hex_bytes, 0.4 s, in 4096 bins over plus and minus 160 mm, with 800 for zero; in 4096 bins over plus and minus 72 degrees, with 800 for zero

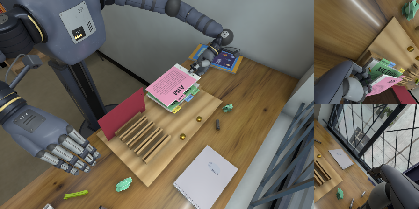R -198 366 165, 16 98 -7, 89 -18 -42, 96, tips 15 -12 123, 21 106 124, 4 106 125, -13 107 122, -28 104 102. L 144 536 612, -84 2 -54, -1 -100 -3, 0, tips 15 -39 123, 24 -51 123, 6 -52 122, -10 -43 56, -22 -41 51. Camera 630, -2 78 62, 100 3 0

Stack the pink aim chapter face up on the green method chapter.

8008018008008008000008008008008008008008008008008008008008008008007F18227DB7DD8297FEFFF80B7EC7ED8037F38087FE7FD810800800800800800800
